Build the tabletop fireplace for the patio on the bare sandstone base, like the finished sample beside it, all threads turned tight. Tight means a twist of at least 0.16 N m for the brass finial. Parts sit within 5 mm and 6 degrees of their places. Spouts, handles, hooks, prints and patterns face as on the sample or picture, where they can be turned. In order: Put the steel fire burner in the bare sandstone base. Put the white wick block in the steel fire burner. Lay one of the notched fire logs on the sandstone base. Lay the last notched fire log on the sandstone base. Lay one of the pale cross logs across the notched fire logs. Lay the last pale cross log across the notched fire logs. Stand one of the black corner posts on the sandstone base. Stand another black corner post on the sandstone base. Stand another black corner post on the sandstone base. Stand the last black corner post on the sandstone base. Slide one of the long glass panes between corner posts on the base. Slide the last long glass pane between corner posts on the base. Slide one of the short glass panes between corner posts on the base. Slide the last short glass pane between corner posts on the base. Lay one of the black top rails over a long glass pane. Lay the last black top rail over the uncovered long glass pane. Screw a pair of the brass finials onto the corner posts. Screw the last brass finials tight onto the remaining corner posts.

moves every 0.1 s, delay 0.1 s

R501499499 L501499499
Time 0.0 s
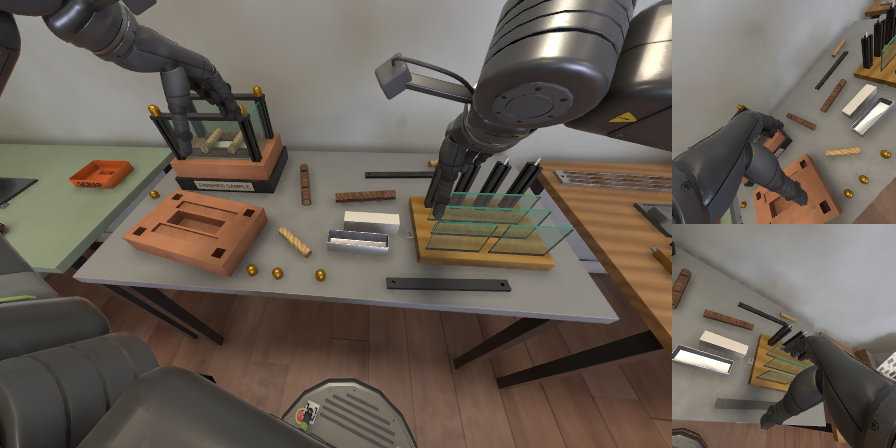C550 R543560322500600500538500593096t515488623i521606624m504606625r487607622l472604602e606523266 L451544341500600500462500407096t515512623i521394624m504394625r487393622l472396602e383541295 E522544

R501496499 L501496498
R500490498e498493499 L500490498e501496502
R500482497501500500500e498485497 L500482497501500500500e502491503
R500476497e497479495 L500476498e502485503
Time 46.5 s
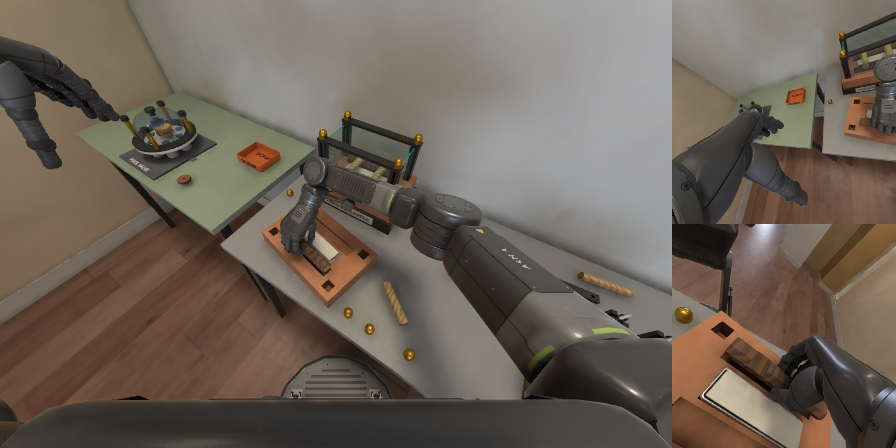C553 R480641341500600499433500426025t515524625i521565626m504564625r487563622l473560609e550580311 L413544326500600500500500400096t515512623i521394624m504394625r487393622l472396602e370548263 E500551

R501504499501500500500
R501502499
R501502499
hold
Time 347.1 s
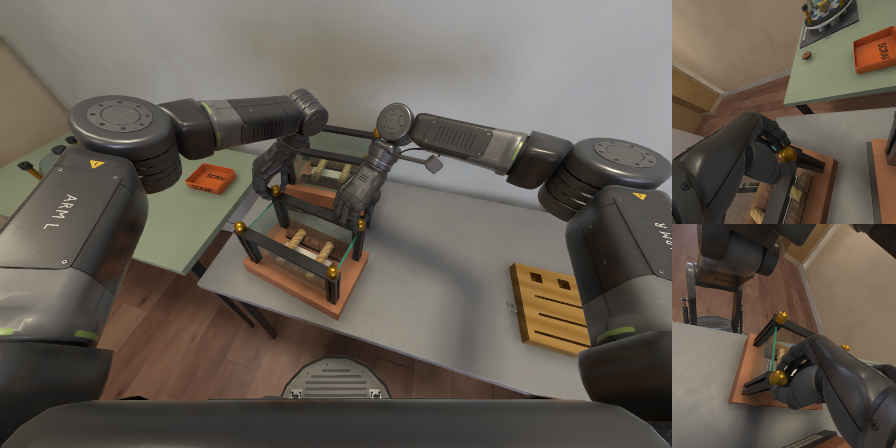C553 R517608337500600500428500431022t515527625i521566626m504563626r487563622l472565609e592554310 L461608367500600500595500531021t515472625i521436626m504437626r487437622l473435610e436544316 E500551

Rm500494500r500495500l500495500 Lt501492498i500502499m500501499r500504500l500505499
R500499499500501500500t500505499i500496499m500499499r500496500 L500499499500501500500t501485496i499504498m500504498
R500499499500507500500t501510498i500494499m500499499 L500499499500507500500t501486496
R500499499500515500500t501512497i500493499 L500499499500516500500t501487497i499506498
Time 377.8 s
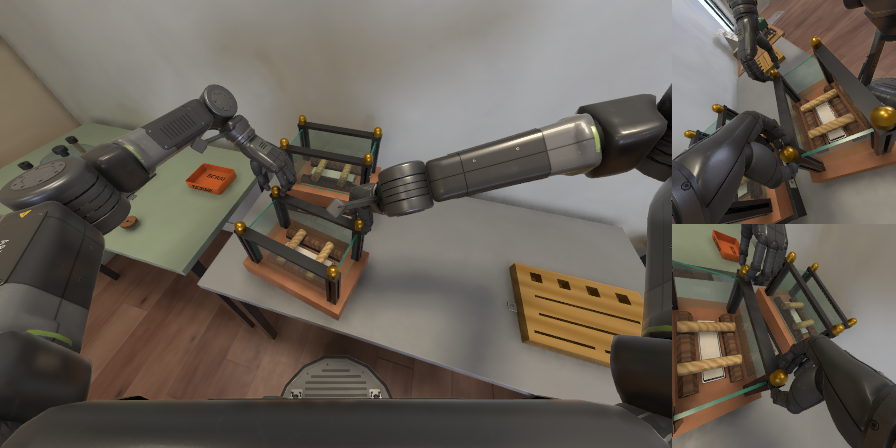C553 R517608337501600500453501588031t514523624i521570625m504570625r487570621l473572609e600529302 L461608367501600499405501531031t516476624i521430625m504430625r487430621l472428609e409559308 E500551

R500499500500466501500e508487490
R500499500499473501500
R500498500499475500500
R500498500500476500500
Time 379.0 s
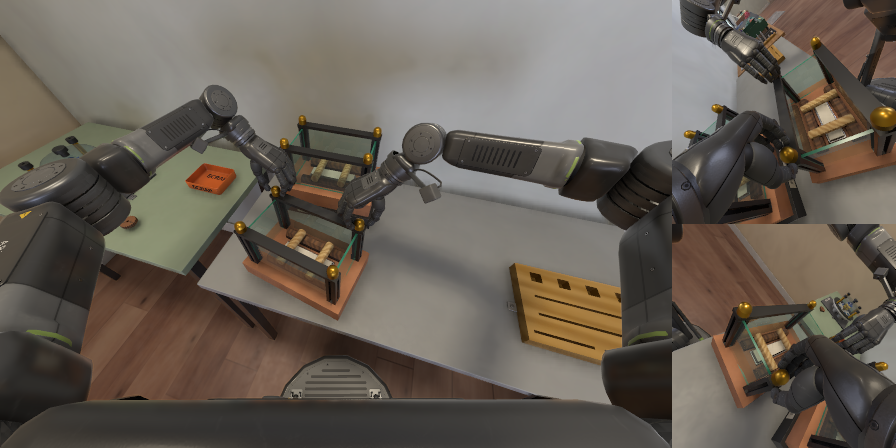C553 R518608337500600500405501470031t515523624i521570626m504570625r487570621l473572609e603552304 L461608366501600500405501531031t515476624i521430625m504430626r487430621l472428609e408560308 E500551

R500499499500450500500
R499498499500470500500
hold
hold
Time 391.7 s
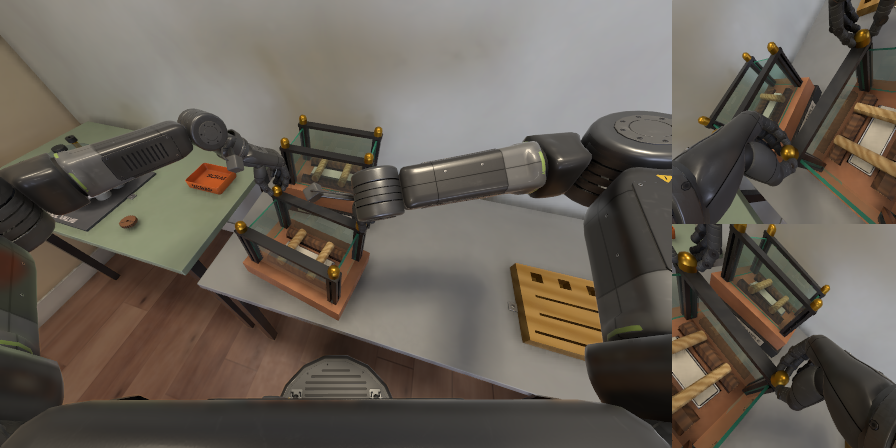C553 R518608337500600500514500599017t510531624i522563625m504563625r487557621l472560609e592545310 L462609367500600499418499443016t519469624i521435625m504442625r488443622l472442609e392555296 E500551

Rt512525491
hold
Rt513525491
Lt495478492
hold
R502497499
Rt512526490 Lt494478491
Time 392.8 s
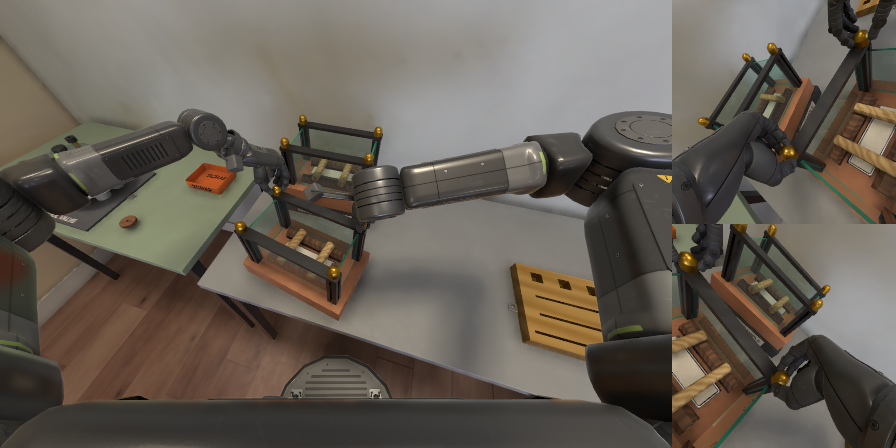C553 R518608337500600500514500599017t517531624i521563625m503563625r487557621l472560609e592545310 L462609367500600499415499447016t517469623i520435625m504442625r488443622l472442609e392556296 E500551

R502497499500505500500 L502498498500521500500t494478492i500517494
R503497499500505500500 L502498497500520500500
R503497499500504500500t502523491i499486495 L502497497500513500500
L502498496500506501500
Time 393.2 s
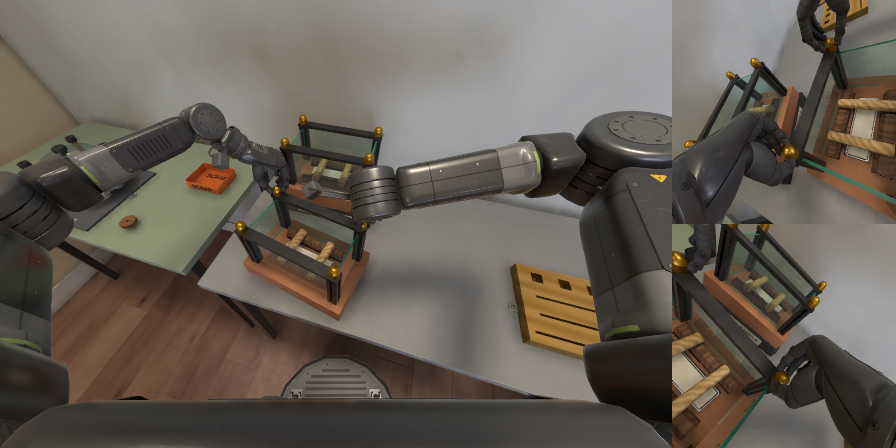C553 R518608337500600500519500598016t520532624i521562625m503563625r487557621l472560609e591545310 L462609367500600500405500468015t516469624i520435625m504443624r488443622l472442609e395558298 E500551

L502498496
Rt501523491 Lt495478492m501504498
L502498497
Rt500512496i499493498m501495498 Lt499489496i500509497m500502499
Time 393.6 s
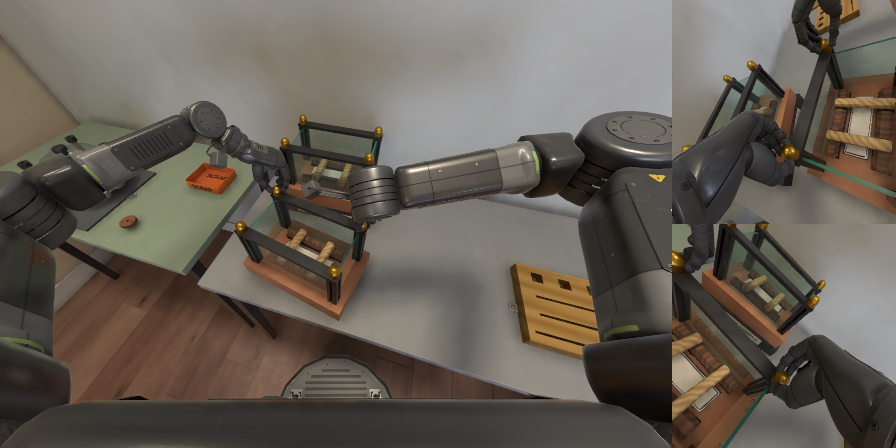C553 R518608337500600499520501598016t519531624i522562625m503563625r487557621l472560609e591545310 L462609367500600500405500470013t510467623i520435625m504443624r488443622l472442609e396558298 E500551

Rt500501500i500501500m500500501 L502498496t508504501i500499500m499499500
R504496499t501500500m500501500r500501500l500501500 L502498495t510506502i500498500m499498500r500499500l500499500
R504496499t500500499i500502500m500502500r500502500l500502500 L502497495t509505502i500497501m500497501r500498500l500498500
R504497498t499500499i500502500m500503500r500503500l500503500 L502497496t505502500i500497500m500497500r500497500l500497500
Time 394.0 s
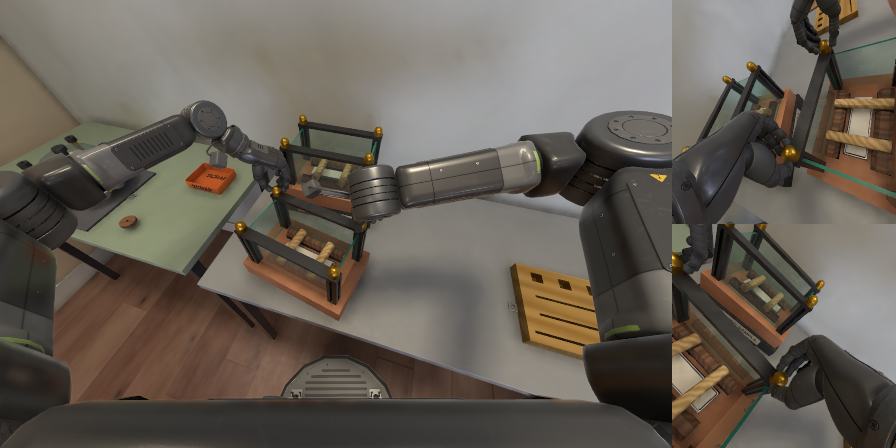C553 R518608337500600500521500598021t521528625i522564625m503564625r487558621l472561609e591545310 L462608367500600500404500471020t513472624i521434625m503441625r488442622l472441609e395558298 E500551

R503498498t499500499i500502500m500504500r500504500l500504500 L501497497t503501500i500497500m500497500r500496500l500496500
R502497499t497493500i500509500m500508500r500513500l500510500 L501497497t502506500i500492500m500489500r500487500l501490500
R501497499t496487500i499513500m500511500r500513500l500512501 L500496498t501512500i500489500m501486499l499485501
R500497499t496489500i499510500r500512500l500512500 Li500492500m501484500r500489500l500487501
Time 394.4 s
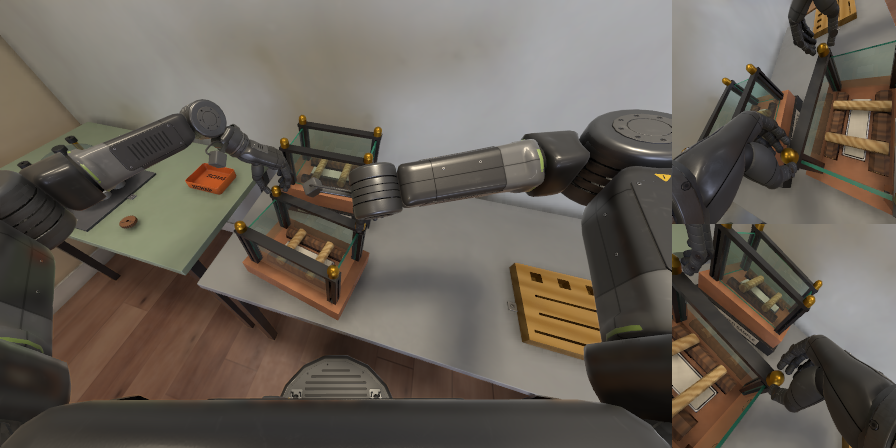C553 R518607337500600500521500598035t518522624i522572626m503572625r487569621l472570610e591544310 L462607366499600500404499471035t516478624i521426626m504431625r488431622l472431609e395558299 E500551

Rt497494500r500508500l500509499 L500498500t500506500i500497500m501492500r500491500l500490500
Rt498499500 Lt500501500m500497501
Rt499501500
Rm501500500l500501500
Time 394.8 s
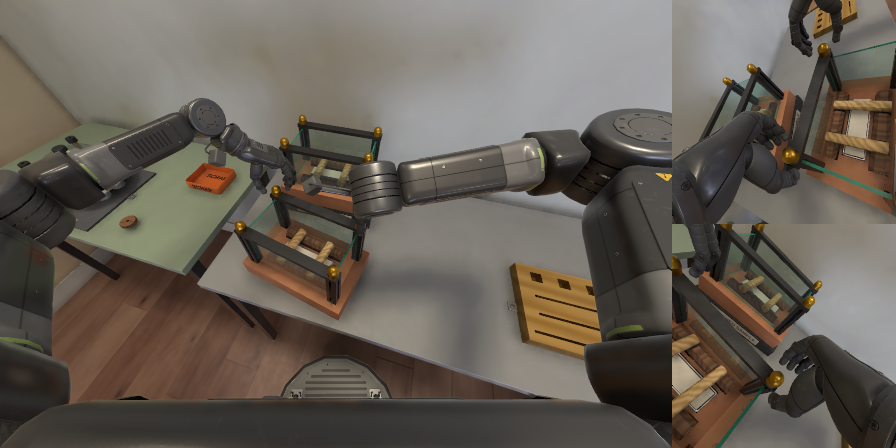C553 R518607337500600500521500598046t515516624i521577626m503577625r487577621l472579609e591544310 L462607366499600500404499471047t515484624i521423626m504423625r488423622l472421609e395558299 E500551

hold
hold
hold
R500500499
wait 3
R500486498 L501486499e500491501
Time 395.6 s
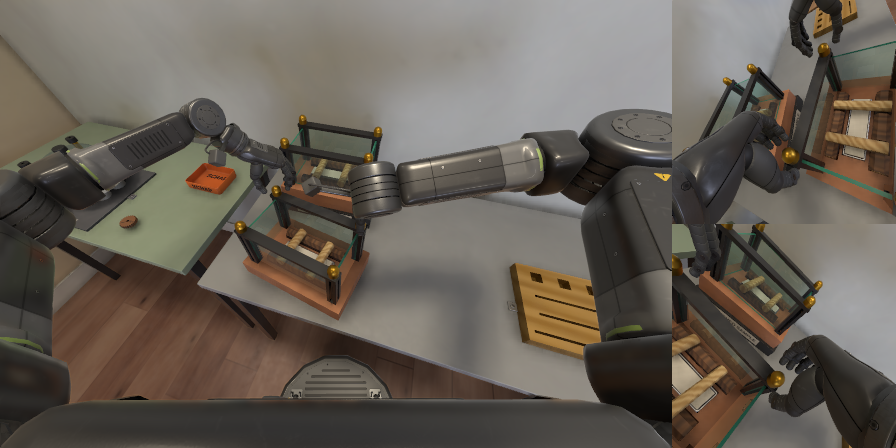C553 R518607337500600500521500598045t515517624i521577626m504577625r487577621l472579609e591544310 L462607366499600500404499471046t515484624i521423626m504423625r488423622l472421609e395558299 E500551

R499474498500499500500 L499473499
R492469499500493500500 L490466501500498500500
R483473499500486500500 L480468504500497500500
R473482499500479500500e492490502 L468476508500495500500
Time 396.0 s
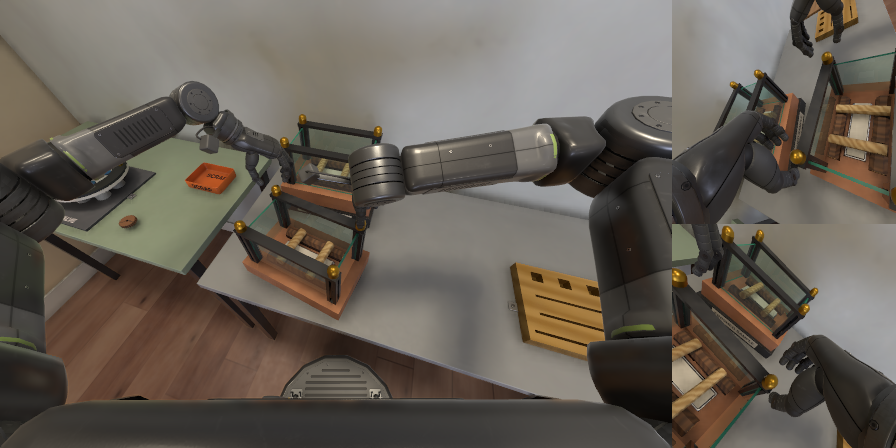C553 R516597337500600500514500599045t515517624i521577626m504577625r487577621l472579609e590539310 L459597367499600500405499469046t515484624i521423626m504423625r488423622l472421609e393552298 E500551

R467493499500474500500e491495503 L460485510500494500500
R464498500501472501500 L459490511500494500500
R465500499500472501500 L463493509500494500500
R465498499500472501500 L470491508500495501500
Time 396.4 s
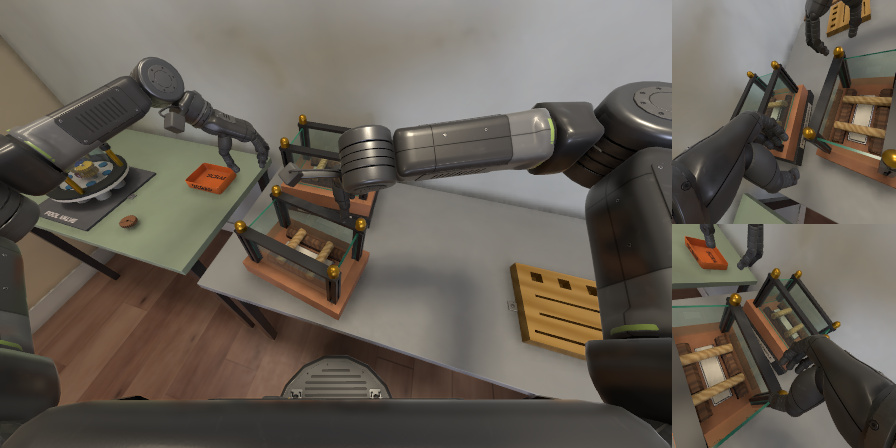C553 R504594337501600500483500599045t515517624i521577626m504577625r487577621l472579609e588538311 L446591371500600499407499462046t515484624i521423626m504423625r488422622l472421609e391551295 E500551

R466499499500472500500 L478494505500497501500e498495498
R466499499501472501500 L488495502
R466500499500472501500 L496498500500499500500
R465501499500472501500e480506506
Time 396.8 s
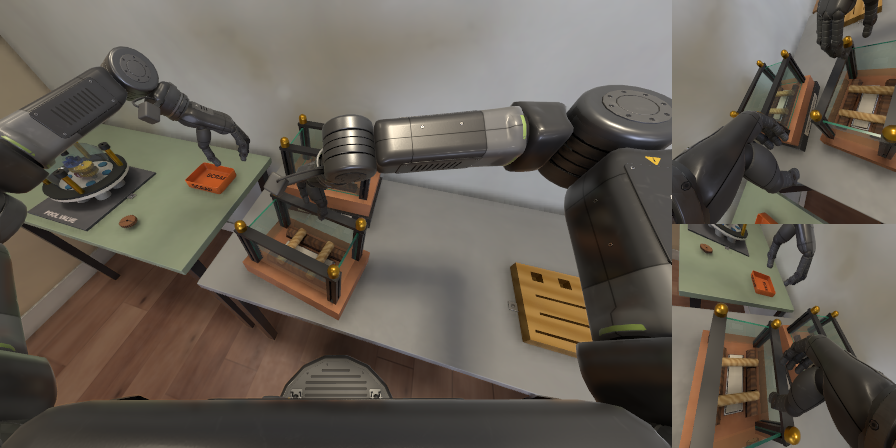C553 R487594337501600500441500581045t515517624i521577626m504577625r487577621l472579609e580541314 L435589373500600499409499458046t515484624i521423626m504423625r488422622l472421609e389549294 E500551

R466505499500473501500e478507506
R470516499501475501500e479514506
R476529499501479500500e481520505
R486538499500488500500
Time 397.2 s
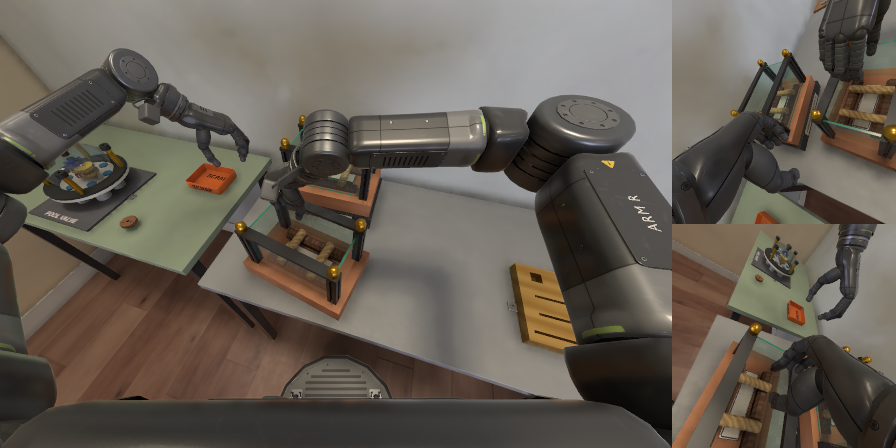C553 R475598337500600500418500557045t515517624i521577626m504577625r487577621l472579609e574544316 L435590374500600499410499457046t515484624i521423626m504423625r488422622l472421609e389549294 E500551

R495543499500495500500
R501545498
R502544498
R501539499
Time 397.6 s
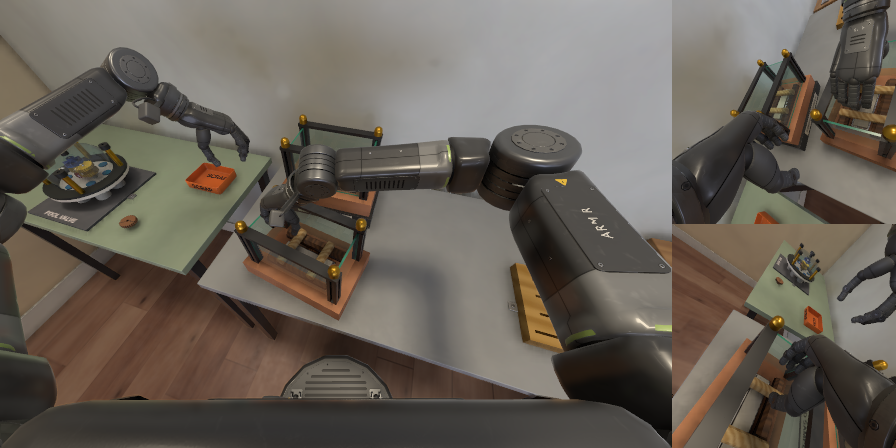C553 R471617337501600500412501547045t515517624i521577626m504577625r487577621l472579609e570557316 L436589373500600499410499457046t515484624i521423626m504423625r488422622l472421609e389549294 E500551

R501534499e497520498
R501526499e496513499
R501518499
R501509499
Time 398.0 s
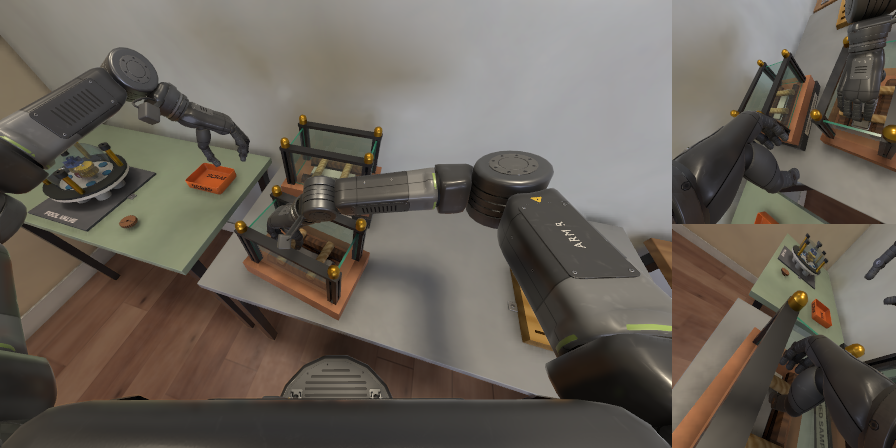C553 R471631337501600500412501547045t515517624i521577626m504577625r487577621l472579609e568563316 L435589373500600499410499457046t515484624i521423626m504423625r488422622l472421609e389549294 E500551

hold
hold
R501499499
hold
R501501499
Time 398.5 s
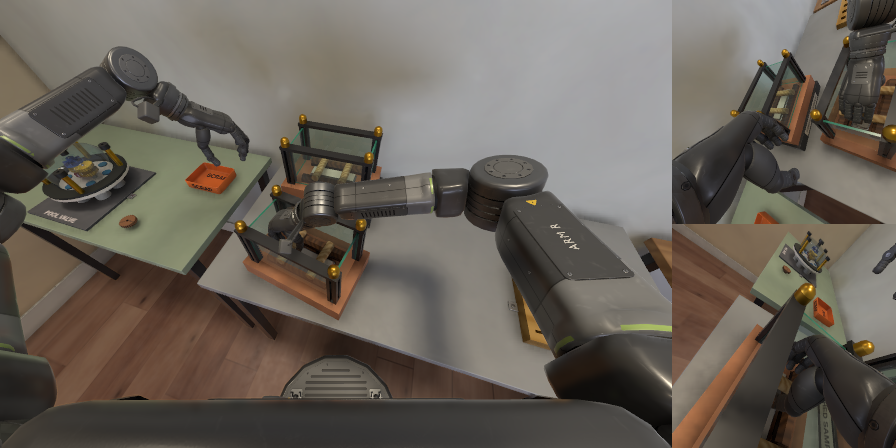C553 R471632337501600500412501547045t515517624i521577626m504577625r487577621l472579609e568564316 L435589373500600499410499457046t515484624i521423626m504423625r488422622l472421609e389549294 E500551

R501505499
R501509500
R501510499
R501509499
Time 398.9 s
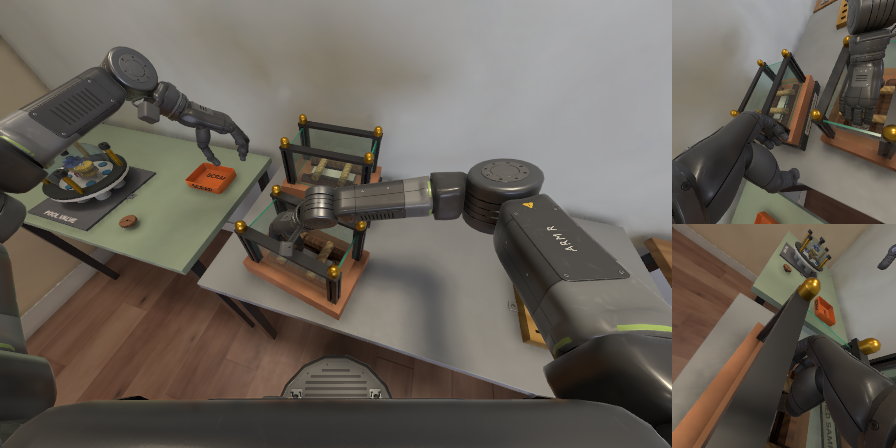C553 R471636337501600500412501547045t515517624i521577626m504577625r487577621l472579609e568566315 L435589373500600499410499457046t515484624i521423626m504423625r488422622l472421609e389549294 E500551

R501506499
R501504499
R502502498
R503500498
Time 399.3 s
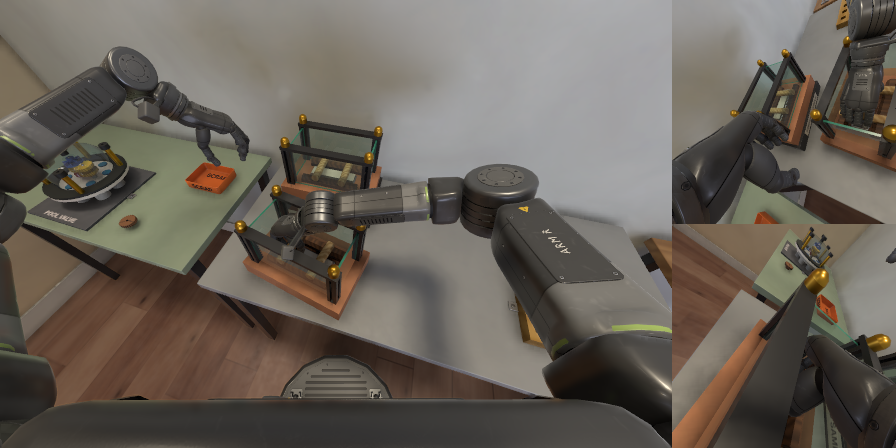C553 R471638337501600500412501547045t515517624i521577626m504577625r487577621l472579609e568568315 L435589373500600499410499457046t515484624i521423626m504423625r488422622l472421609e389549294 E500551

R503499498
R503498498
R503498498
R503497498
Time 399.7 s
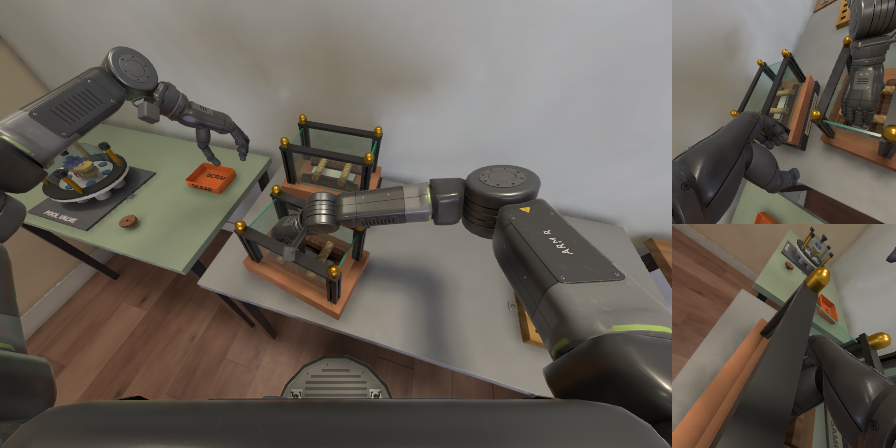C553 R472638337501600500412501547045t515517624i521577626m504577625r487577621l472579609e568568315 L435589373500600499410499457046t515484624i521423626m504423625r488422622l472421609e389549294 E500551

R503497498
R503497498
hold
R502498498
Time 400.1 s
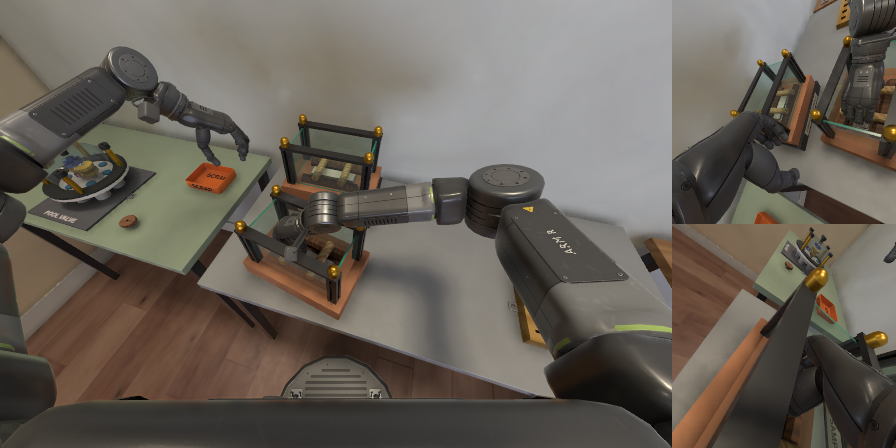C553 R473637336501600500412501547045t515517624i521577626m504577625r487577621l472579609e569568315 L435589373500600499410499457046t515484624i521423626m504423625r488422622l472421609e389549294 E500551

hold
hold
hold
R500492500t500494500i500505500m500506500r500506500l500506500
R499484500t500491500i500508500m500509500r500509500l501506501
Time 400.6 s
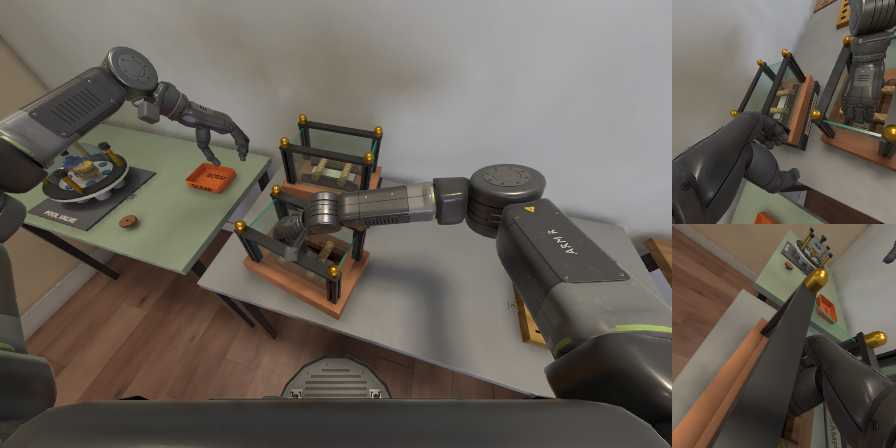C553 R473636336501600500412501547047t515516624i521578626m504578625r487578621l472581609e570567315 L435589373500600499410499457046t515484624i521423626m504423625r488422622l472421609e389549294 E500551

R499475500
R500470499l500502500e501479503
R501461499l500502499
R501455500
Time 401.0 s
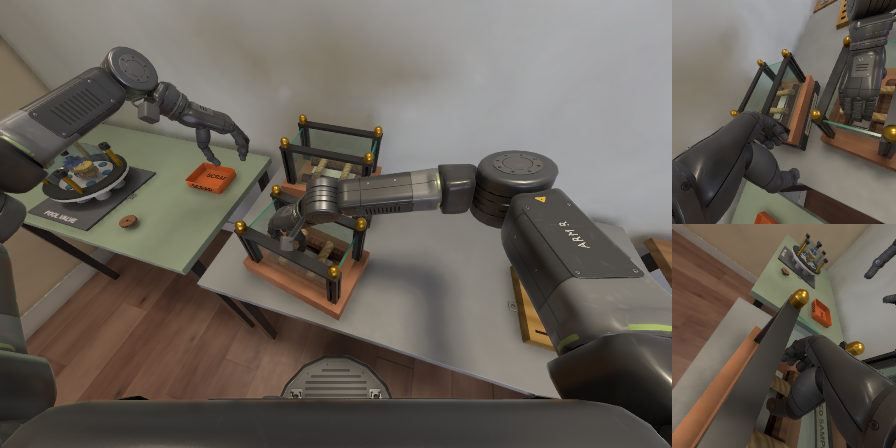C553 R472627336501600500412500547062t515508624i521585626m504585625r487586621l473586610e570562316 L435589373500600499410499457046t515484624i521423626m504423625r488422622l472421609e389549294 E500551

R501450499l500502500
R502449499
R504449497500501500500e506470499
R508450494500503500500e508470497
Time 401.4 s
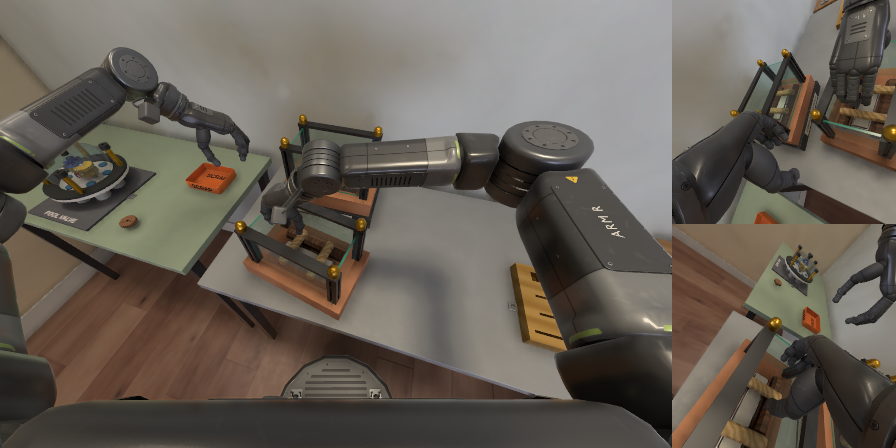C553 R473604336500600500412500547062t515508624i521585626m504586625r487586621l473588609e572548316 L435589373500600499410499457046t515484624i521423626m504423625r488422622l472421609e389549294 E500551

R518458487500506500500e516474495
R529469480500509500500e526479492
R537480475500512500500e533482489
R541489471499514500500
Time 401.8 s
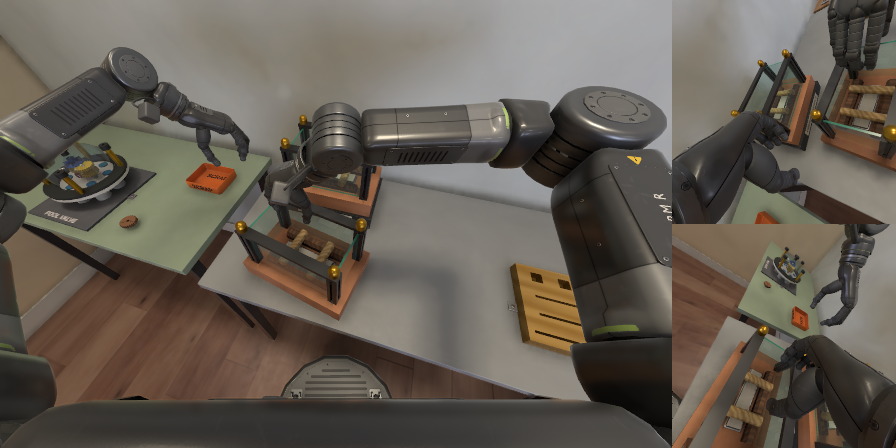C553 R483590329500600501418500558063t515508624i521585626m504586625r487586621l473588609e583538313 L435589373500600499410499457046t515484624i521423626m504423625r488422622l472421609e389549294 E500551

R542492471499514500500
R542491471500514500500
R542493471500514500500
R541493471500514499500
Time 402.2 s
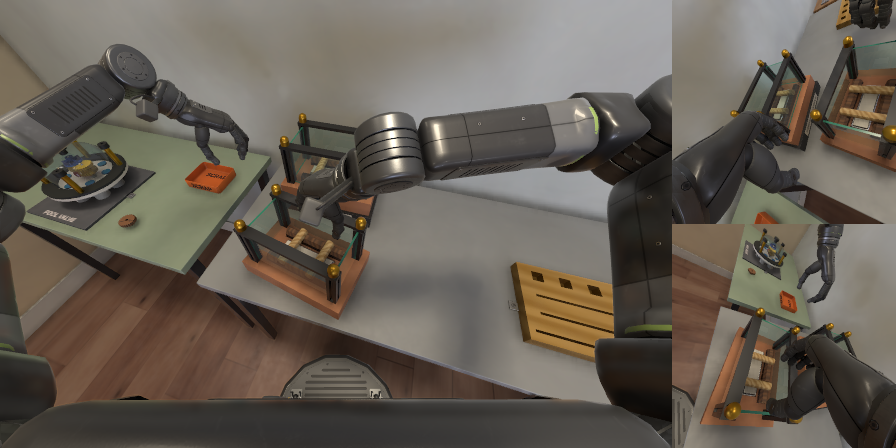C553 R498587319500600501430499572063t515508624i521585626m504586625r487586621l473588609e593535308 L435588373500600499410499457046t515484624i521423626m504423625r488422622l472421609e389549294 E500551

R537494474499512499500
R533494477499511500500e523490483
R527495482499509500500e518491485
R520496487500506499500e513495490
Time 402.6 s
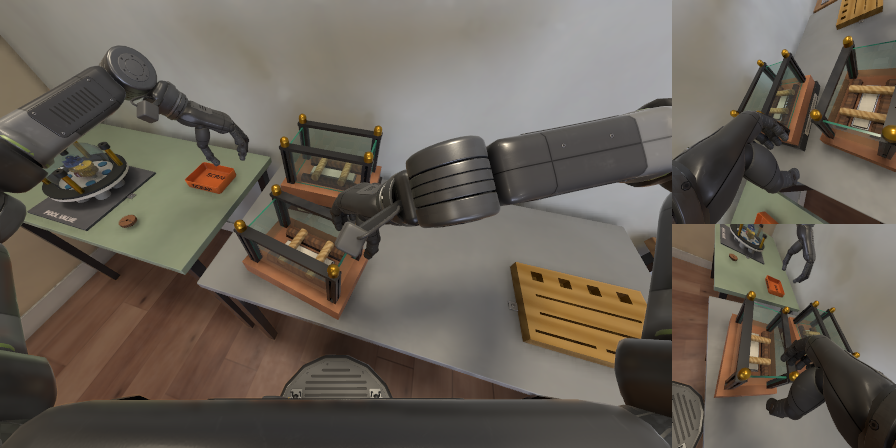C553 R513585309499600500445499583063t515508624i521585626m504586625r487586621l473588609e606532300 L435589374500600499410499457046t515484624i521423626m504423625r488422622l472421609e389549294 E500551

R511498492499503499500
hold
R501499499
hold
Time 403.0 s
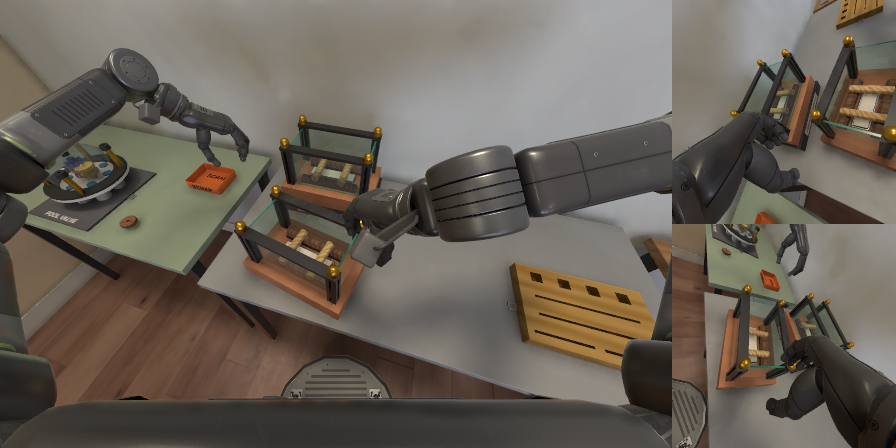C553 R516585307500600500447500585063t515508624i521585626m504586625r487586621l473588609e608532298 L435590374500600499410499457046t515484624i521423626m504423625r488422622l472421609e389549294 E500551

hold
hold
R494505498500509500500t500504500i500498500m500497500r501497500l500498500
R486511498501518500500t500510500i500492500m500492500r501491500l500493500
R480514498501523500500t500513500i500488500m500488500r500488500l500489500
